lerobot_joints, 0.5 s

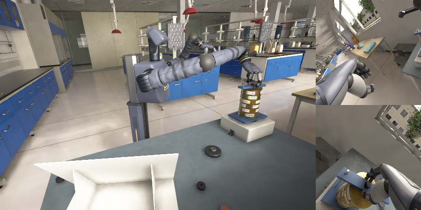R joints 107 -3 -95 51 -111 105 -80, 657 -24 309, 2 -2 -100, 61 -79 3, 28, tips 14 23 124, 24 66 126, 6 67 125, -10 43 55, -22 42 50. L joints 107 78 -56 128 79 -101 55, 419 345 427, 26 5 -97, -94 -21 -26, 24, tips 15 -27 124, 21 -66 126, 4 -66 125, -13 -67 122, -27 -69 109. Torso joints 624. Base. Camera 401 -1041 574, -29 88 -38, 95 30 -5
{"right_j1.pos": 107.4, "right_j2.pos": -3.3, "right_j3.pos": -95.1, "right_j4.pos": 51.3, "right_j5.pos": -111.1, "right_j6.pos": 105.3, "right_j7.pos": -80.1, "right_grip.pos": 29, "right_thumb_x.pos": 14.1, "right_thumb_y.pos": 23.4, "right_thumb_z.pos": 124.2, "right_index_x.pos": 23.6, "right_index_y.pos": 66.3, "right_index_z.pos": 125.5, "right_middle_x.pos": 5.8, "right_middle_y.pos": 67.0, "right_middle_z.pos": 124.8, "right_ring_x.pos": -10.0, "right_ring_y.pos": 43.3, "right_ring_z.pos": 55.5, "right_little_x.pos": -22.0, "right_little_y.pos": 41.9, "right_little_z.pos": 50.4, "left_j1.pos": 107.2, "left_j2.pos": 78.1, "left_j3.pos": -55.8, "left_j4.pos": 128.3, "left_j5.pos": 78.6, "left_j6.pos": -101.5, "left_j7.pos": 55.0, "left_grip.pos": 25, "left_thumb_x.pos": 15.1, "left_thumb_y.pos": -27.2, "left_thumb_z.pos": 124.1, "left_index_x.pos": 21.1, "left_index_y.pos": -66.4, "left_index_z.pos": 125.6, "left_middle_x.pos": 4.3, "left_middle_y.pos": -66.3, "left_middle_z.pos": 124.9, "left_ring_x.pos": -12.6, "left_ring_y.pos": -66.6, "left_ring_z.pos": 121.8, "left_little_x.pos": -27.3, "left_little_y.pos": -68.9, "left_little_z.pos": 109.2, "t1.pos": 623.6, "forward.pos": 0.0, "left.pos": 0.0, "turn_left.pos": 0.0}

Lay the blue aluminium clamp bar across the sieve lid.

{"right_j1.pos": 107.3, "right_j2.pos": -2.6, "right_j3.pos": -95.1, "right_j4.pos": 52.1, "right_j5.pos": -111.0, "right_j6.pos": 105.2, "right_j7.pos": -79.9, "right_grip.pos": 14, "right_thumb_x.pos": 16.9, "right_thumb_y.pos": 49.4, "right_thumb_z.pos": 116.3, "right_index_x.pos": 21.8, "right_index_y.pos": 52.4, "right_index_z.pos": 121.4, "right_middle_x.pos": 5.9, "right_middle_y.pos": 55.2, "right_middle_z.pos": 120.2, "right_ring_x.pos": -10.1, "right_ring_y.pos": 43.6, "right_ring_z.pos": 55.4, "right_little_x.pos": -21.2, "right_little_y.pos": 41.0, "right_little_z.pos": 50.9, "left_j1.pos": 107.2, "left_j2.pos": 77.9, "left_j3.pos": -55.8, "left_j4.pos": 128.3, "left_j5.pos": 78.5, "left_j6.pos": -101.6, "left_j7.pos": 55.0, "left_grip.pos": 25, "left_thumb_x.pos": 15.3, "left_thumb_y.pos": -26.5, "left_thumb_z.pos": 124.1, "left_index_x.pos": 21.1, "left_index_y.pos": -66.5, "left_index_z.pos": 125.5, "left_middle_x.pos": 4.4, "left_middle_y.pos": -65.8, "left_middle_z.pos": 124.8, "left_ring_x.pos": -12.6, "left_ring_y.pos": -66.3, "left_ring_z.pos": 121.6, "left_little_x.pos": -27.4, "left_little_y.pos": -69.5, "left_little_z.pos": 109.2, "t1.pos": 623.5, "forward.pos": 0.0, "left.pos": 0.0, "turn_left.pos": 0.0}
